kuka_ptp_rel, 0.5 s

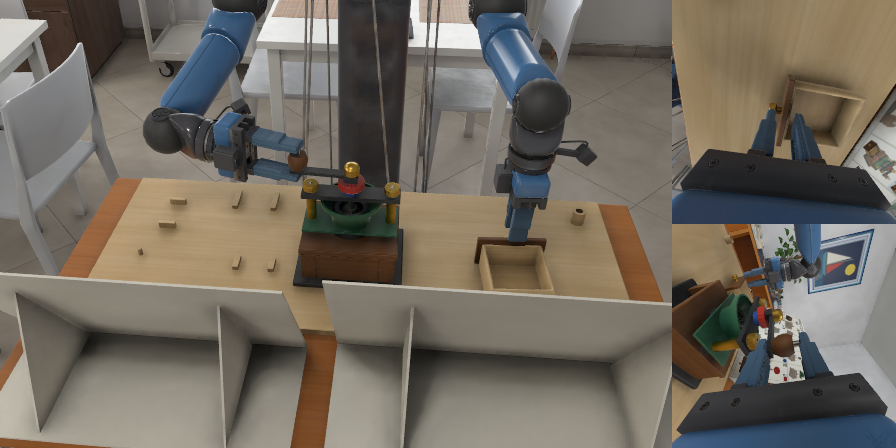R joints 14 9 67 89 -88 -13, 524 -94 208, 26 96 -2, 1 2 100, 42. L joints 6 13 81 0 -94 -93, 513 263 89, 0 0 -100, 100 5 0, 24. Torso joints 830. Base. Camera 1393 53 787, -78 -7 -63, -9 100 0

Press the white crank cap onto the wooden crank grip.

R: PTP_REL {A1 0.05, A2 -0.01, A3 0.14, A4 -0.19, A5 -0.03, A6 0.18}
R: GRIP(69.6)
L: PTP_REL {A1 0.02, A2 0.06, A3 -0.10, A4 0.01, A5 0.03, A6 -0.02}
L: GRIP(23.7)
